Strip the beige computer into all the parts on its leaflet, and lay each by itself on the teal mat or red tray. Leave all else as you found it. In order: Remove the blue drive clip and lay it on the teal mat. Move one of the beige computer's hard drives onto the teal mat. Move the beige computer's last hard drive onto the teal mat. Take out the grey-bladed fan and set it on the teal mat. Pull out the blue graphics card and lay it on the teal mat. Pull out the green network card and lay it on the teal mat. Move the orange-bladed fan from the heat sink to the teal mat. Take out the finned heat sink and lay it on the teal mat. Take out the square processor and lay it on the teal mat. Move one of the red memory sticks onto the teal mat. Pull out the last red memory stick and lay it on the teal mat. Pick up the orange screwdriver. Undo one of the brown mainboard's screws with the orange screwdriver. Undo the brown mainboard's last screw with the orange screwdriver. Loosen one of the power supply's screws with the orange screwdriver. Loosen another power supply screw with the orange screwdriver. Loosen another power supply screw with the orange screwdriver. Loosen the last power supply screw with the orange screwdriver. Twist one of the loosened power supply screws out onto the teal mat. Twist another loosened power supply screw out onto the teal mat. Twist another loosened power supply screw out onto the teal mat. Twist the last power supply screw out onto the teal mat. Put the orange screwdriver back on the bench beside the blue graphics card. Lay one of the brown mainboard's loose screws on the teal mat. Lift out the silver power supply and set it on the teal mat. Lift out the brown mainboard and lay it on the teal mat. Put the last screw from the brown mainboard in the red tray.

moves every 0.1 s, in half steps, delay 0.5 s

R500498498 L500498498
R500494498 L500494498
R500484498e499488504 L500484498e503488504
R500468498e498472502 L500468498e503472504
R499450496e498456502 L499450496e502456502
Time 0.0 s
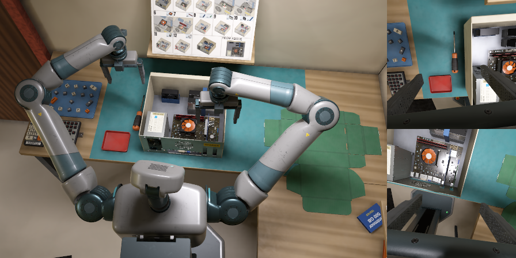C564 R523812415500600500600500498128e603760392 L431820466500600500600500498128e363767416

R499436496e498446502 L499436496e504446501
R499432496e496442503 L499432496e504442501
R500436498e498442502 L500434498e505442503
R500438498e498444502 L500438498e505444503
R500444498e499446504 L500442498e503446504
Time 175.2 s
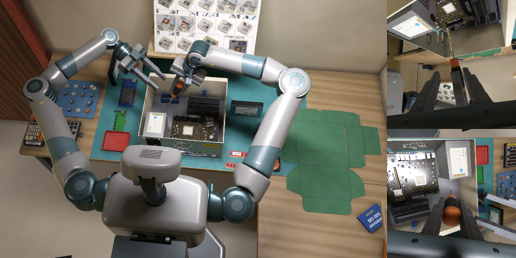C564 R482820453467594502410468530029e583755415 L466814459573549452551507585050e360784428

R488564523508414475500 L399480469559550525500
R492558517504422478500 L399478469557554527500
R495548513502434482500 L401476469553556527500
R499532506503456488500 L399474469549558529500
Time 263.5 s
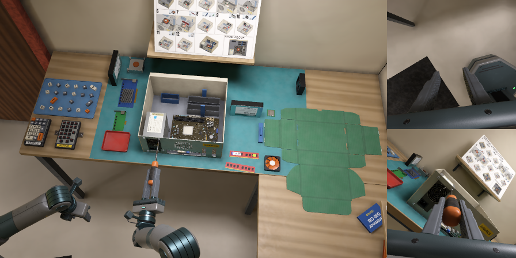C564 R461849380510500600575434493029e491776290 L389865335500600500597500477050e319822295

R504500500490500423500
hold
hold
hold
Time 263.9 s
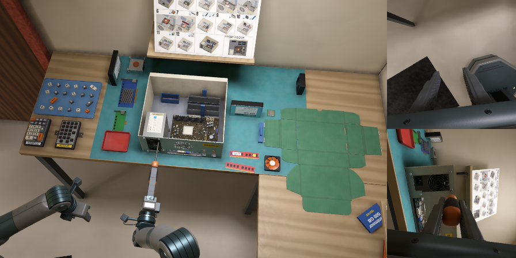C564 R460850380509500600511401499029e491776289 L389865335500600500597500477050e319823295

hold
hold
R503500492500500500500e509506509
R502500484501500508500e528512521
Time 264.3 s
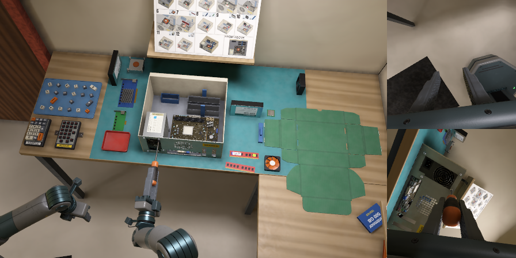C564 R460850380509501600462408505029e490775288 L389865335500600500597500477050e319823295

R502500482504500540500e565528543
R500498486508500578500e591544558
R501496494512500607500e604560569
R502496498513500623500
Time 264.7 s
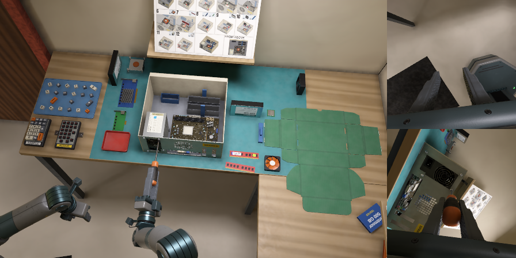C564 R460850380509501600460409505029e490775288 L389865335500600500597500477050e319823296

R504496500514502631500e589572561
R504496498515502639500
R504494498518502647500
R504494498516502651500
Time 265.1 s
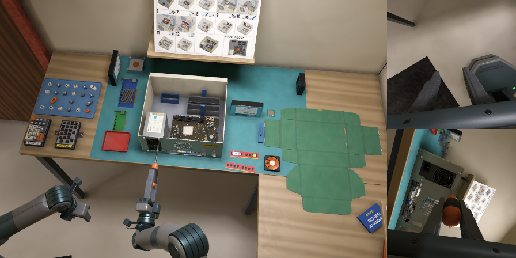C564 R460850378509501600483402503029e498778293 L389865335500600500597500477050e319822296

R504496500517502653500
R504496500517502653500
R506496499519502653500e554606536
R506496497519502653500e535572522
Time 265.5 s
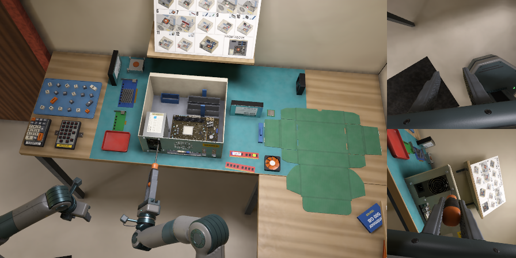C564 R460850378510501600552415496029e513789303 L389865335500600500597500477050e319823295

R504496498519502653500e517540512
R502496496517502653500e507518505
R502498498517500653500e504512504
R502498498517500653500e504508502
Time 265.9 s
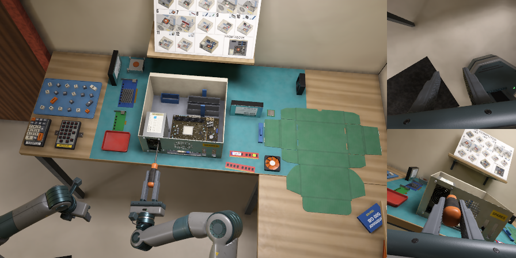C564 R460850378510501599598482490029e526806312 L389865335500600500597500477050e319823295

R504498498517500653500e506508501
R504498498515502653500e506508501
R502498498515502653500e504506502
R502498500515502653500e504506502
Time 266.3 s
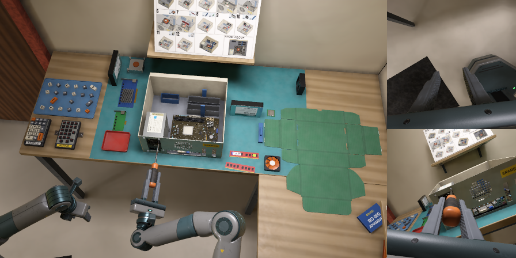C564 R461850378511501599578562491029e531815314 L389865335500600500597500477050e319822295

R502498500517502653500e500500500
R502498504517502653500e502500500
R503498506517502653500e502500500
R501498510516500651500e502496498
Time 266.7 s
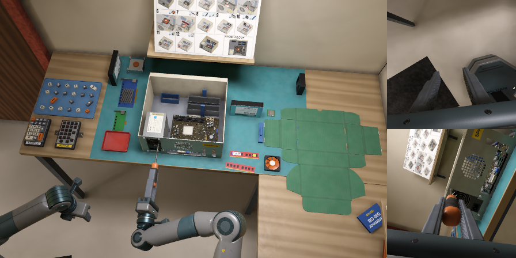C564 R461850378511501599507600498029e531816315 L389865335500600500597500477050e319823295

R501498512513500621500e495482494
R501498508504500540500e474446485
R502498504495500452500e451410473
R502498502490500388500
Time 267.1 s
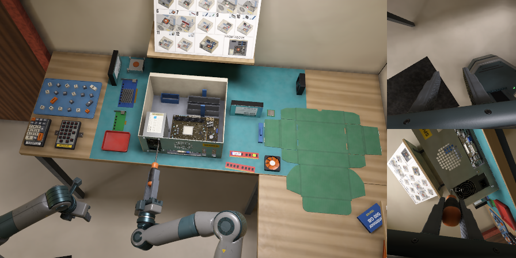C564 R461850378510502599431572506029e532816315 L389865335500600500597500477050e319822295

R502498502487498359500e416384453
R502498502486498349500e405386444
R502498502483498347500
R502498502485498345500e388404434
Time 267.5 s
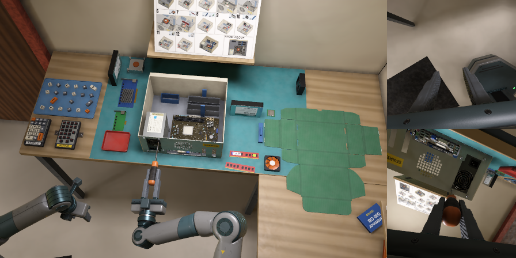C564 R461850380509502600404526509029e531813314 L389865335500600500597500477050e319823295

R502498502485498347500
R504498502484498351500
R504498502484498357500
R504498502485498361500e414464449
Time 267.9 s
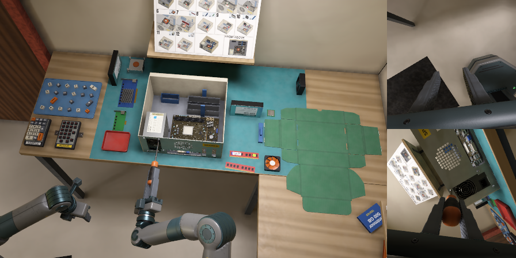C564 R461850380511501599446584505029e519795307 L389865335500600500597500477050e319823295

R504500502485498363500e453484473
R502500502485498365500e481498492
R502500504485498365500e496504502
R502500504485498365500e500504504
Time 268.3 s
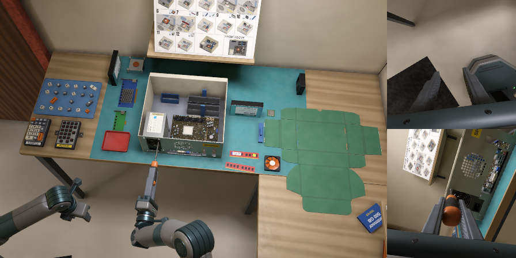C564 R461850380512501599524597496029e501782297 L389865335500600500597500477050e319823295

R502500504485500365500e502504504
R502500504485500365500e502504504
R502500504485500365500e502504504
R502500504485500363500e502502504
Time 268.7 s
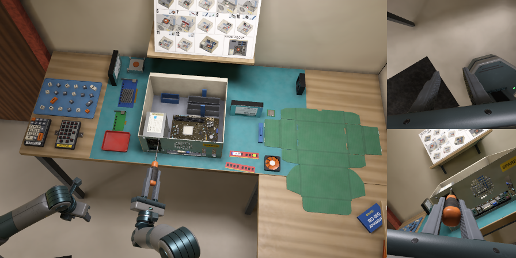C564 R461850380511500599583555491029e491777290 L389865335500600500597500477050e319823296

R502500504485500363500e502502502
R502500504485498363500e502502502
R502500504485498365500e502500502
R504500504485500365500e502500502
